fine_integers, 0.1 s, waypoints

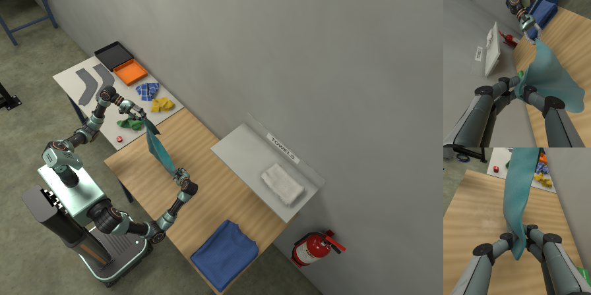R 542 -170 253, 23 71 -66, 94 1 34, 0, tips 0 -4 146, 12 6 147, -12 6 147. L 559 151 466, 35 -82 -45, -52 23 -82, 0, tips 0 8 146, 12 -3 147, -12 0 146. Base. Camera 58 -807 1944, 41 30 -86, 71 -69 10
54191,-16963,25317,-16942,-19784,-10853,0,0,-449,14634,1152,624,14737,-1152,586,14721,55850,15058,46647,-10463,24605,-16469,0,0,789,14582,1151,-264,14659,-1151,-49,14648,0,0,0

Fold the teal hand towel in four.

54362,-17907,26491,-17888,-20553,-10881,0,0,3109,12043,1152,-2221,12990,-1151,-2178,13035,55394,16251,44436,-11874,24211,-15792,0,0,-2553,12220,1152,2291,13091,-1152,2478,13005,35,-13,0
